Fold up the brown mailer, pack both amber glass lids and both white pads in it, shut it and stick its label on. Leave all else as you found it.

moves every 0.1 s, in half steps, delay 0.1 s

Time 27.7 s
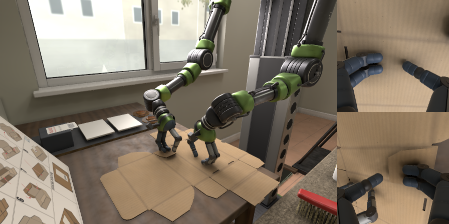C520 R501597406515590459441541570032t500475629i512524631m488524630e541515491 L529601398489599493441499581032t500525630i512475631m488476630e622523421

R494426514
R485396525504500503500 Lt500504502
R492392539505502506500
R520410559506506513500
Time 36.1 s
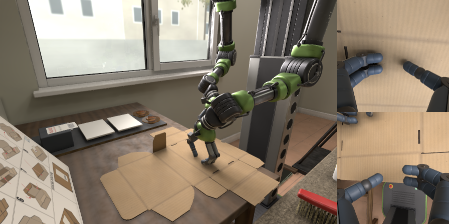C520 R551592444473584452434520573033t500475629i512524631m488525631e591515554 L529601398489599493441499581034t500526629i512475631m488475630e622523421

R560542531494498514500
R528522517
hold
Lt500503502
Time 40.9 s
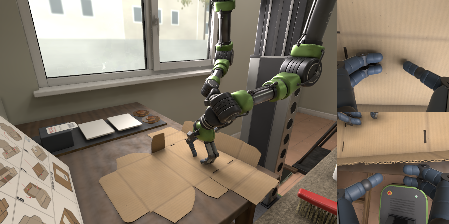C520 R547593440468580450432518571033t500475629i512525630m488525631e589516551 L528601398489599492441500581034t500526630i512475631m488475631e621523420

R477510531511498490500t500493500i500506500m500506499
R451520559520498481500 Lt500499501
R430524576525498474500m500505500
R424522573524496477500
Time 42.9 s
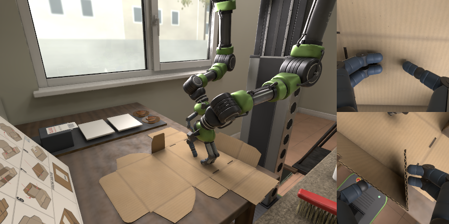C520 R536593437478585452403484516047t500468629i512530630m488533631e584522531 L528601398489599492441500581033t500525630i512475631m488475631e621523420

R530496470492512493500i500501500 Lt500500501
R525498479482524486500m500498499
R520500490481526485500
R513500496486522489500
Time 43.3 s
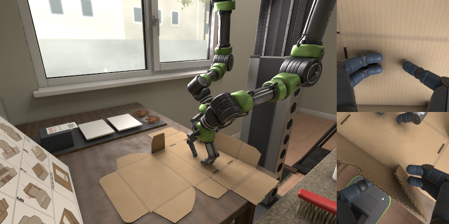C520 R540592433478583449404490525047t500467629i512531630m488532631e584522533 L528601398489599492441499581033t500525630i512475631m488475631e621523420

R504500500496504497500m500498499
R496500502508488507500
R491500504516474514500
R489500505521468516500t500501501m500498500 Lt500501501
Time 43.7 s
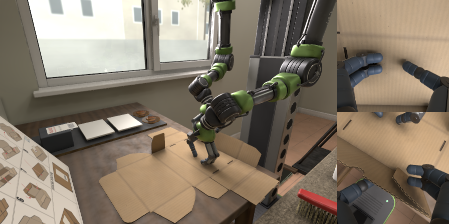C520 R540592433478583450403488523047t500467629i512531630m488531630e583522533 L528601398489599492441499581033t500525630i512475631m488475631e621523420

R490500507524466517500 Lm500496505
R488494508524468517500 Lt500501501
R491470509518474514500 Lt500501500
R496442511513482509500
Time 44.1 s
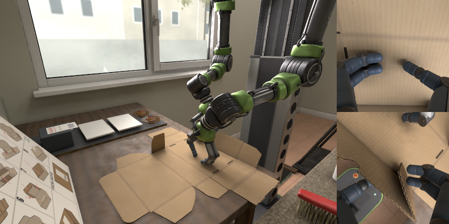C520 R538592434478587456403477503046t500468630i512531630m488530630e581523530 L528601398489599493441499581033t500526629i512475631m488476630e621523420

R501416511t500500499 Lm500495505
R504408513
R504428509t500501499m500500501 Lt500500501
Rm500501500 Lm500494505
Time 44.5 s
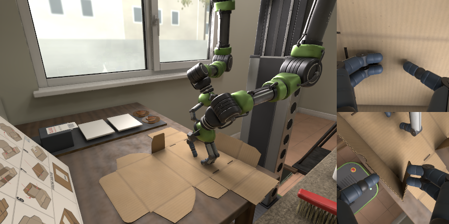C520 R538578436478588458403475499046t500468630i512531630m488530630e582523531 L529601397489599492441500581033t500526629i512475631m488476630e621523420

Rm500501500
Lt500500501
hold
Lt500500501
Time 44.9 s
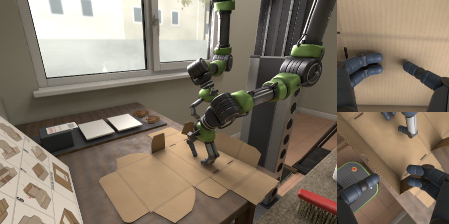C520 R539577436478588458403475499046t500468629i512531630m488531631e582523531 L528601398489599492441500581033t500526629i512475631m488475630e621523420

Lm500494505
hold
R498498501
R488494503502510490500
R477490507506522479500
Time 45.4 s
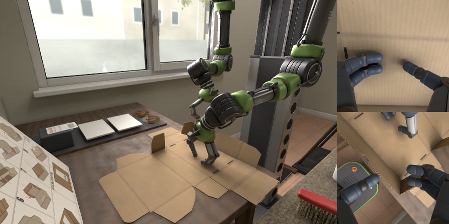C520 R538576437478588458403475499046t500468629i512531630m488531631e582523531 L528601398489599492441500581033t500525629i512475631m488475630e621523421

R467486509508530471500
R462484509509534469500
R461482510509534469500
R461482510508536467500
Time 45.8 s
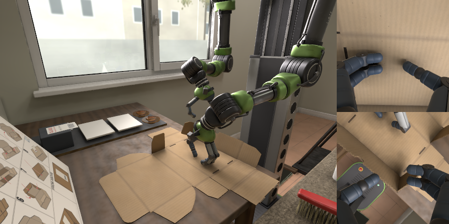C520 R533574438486592464401490514046t500468629i512531630m488531631e579524525 L528601398489599492441499581033t500525629i512475631m488475630e621523420

R461484512508536467500
R460484513508536467500 Lm500494505
R460486513508536467500
R456486515509536469500
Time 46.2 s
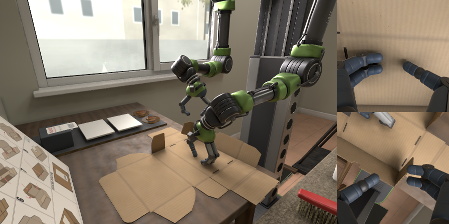C520 R527572440497595470406507533046t500468629i512531630m488531631e575524520 L528601398489599492441499581033t500525629i512475631m488475630e621523420

R449490518510538471500
R440494523512540474500
R424504531514542482500
R411514537516542488500
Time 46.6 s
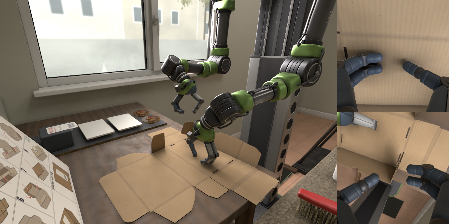C520 R519571443507597475417519553046t500468629i512531630m488531631e570524516 L528601398489599492441499581033t500525629i512475631m488475630e621523420

R399528545518542491500
R395542549519540493500
R405564551517532494500
R418586551513524494500
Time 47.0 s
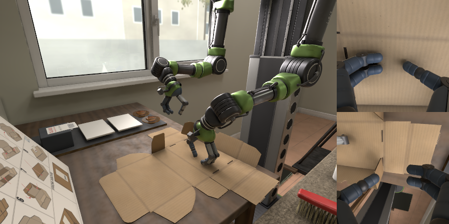C520 R503576450508598483433518572046t500468629i512531630m488531631e562524512 L528601398489599492441499581033t500525629i512475631m488475630e621523421

R435606549505514493500
R449612547504506494500
R467584534
hold
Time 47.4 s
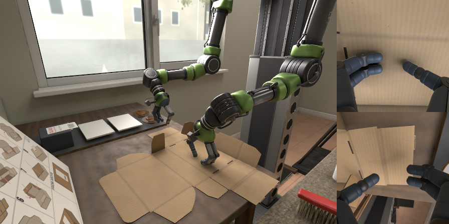C520 R492592458511598486439518577046t500468629i512531630m488531631e553522510 L528601398489599492441500581033t500525629i512475631m488475630e622523421

R495518507 Lt500501502m500494505
hold
R502500499500500500500
hold
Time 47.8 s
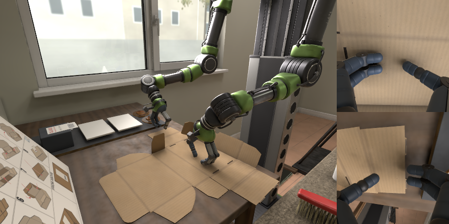C520 R491596460511598487439517577046t500468629i512531630m488531631e552522510 L528601398489599493441499581033t500525630i512475631m488475630e622523421

R502502499 Lt500502501
R502514499
R501526497
R505532496
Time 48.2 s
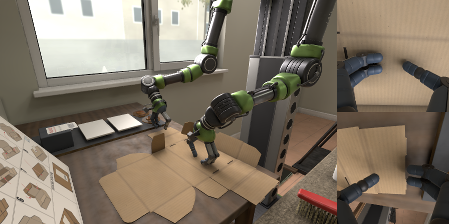C520 R491598460512598486439518577046t500468629i512531630m488531631e552522509 L528601398489599493441499581033t500525629i512475631m488475630e622523421

R505530493
R510520488
R511506486
R513492485
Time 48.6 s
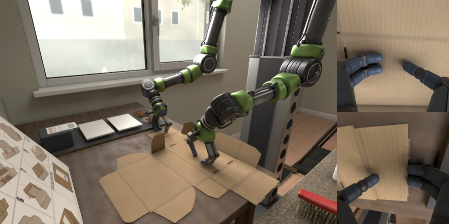C520 R492601458511598487439517578047t500468629i512532630m488532630e551522509 L528601398489599492441499581033t500525629i512475631m488475630e622523421

R514480487497500499500
R513464485493500495500i500497500
R514450484488500490500i500495499m500495499
R517444481483500488500i500493499m500492499 Lt500503502
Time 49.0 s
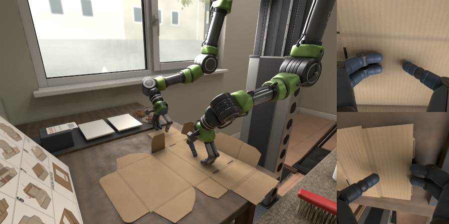C520 R493596457513598484440520577052t500468629i512537632m488538632e552522509 L528601398489599492441500581033t500525629i512475631m488475630e622523421

R521444474480498485500i500491498m500490498
R528448466478498482500i500489498m500489498
R527452465478500482500i500496499m500496499
R529460464478500482500i500501500m500501500
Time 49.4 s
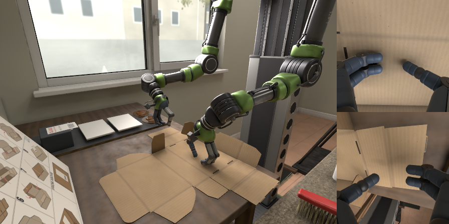C520 R497588452521594474442534574043t500468629i512528630m488528630e553522510 L529601398489599493441499581033t500526629i512475631m488475630e622523421

R533468462478500482500m500503500
R535480458
R534494459
R518520478500500500500
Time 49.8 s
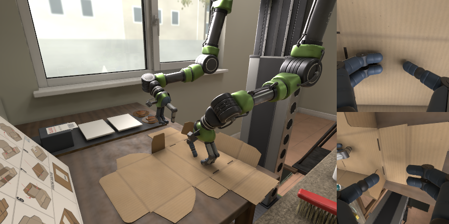C520 R502584446528589465445545570045t500468629i512530630m488531630e554522509 L528601398489599493441499581033t500526629i512475631m488475630e622523420

R502542499507500505500
R491562513512500510500
R491568513512500510500
R499564503512500510500 Lm500494506
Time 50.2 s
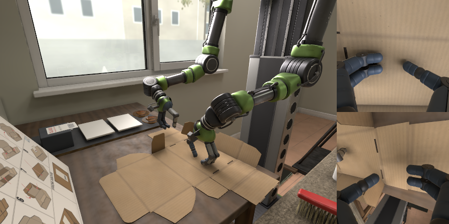C520 R501592446525592469443540572046t500468629i512530630m488531630e553522509 L528601398489599493441499581033t500526629i512475631m488475630e622523421

R509550491508500507500
R517524481
R520496477
R522468476500500504500
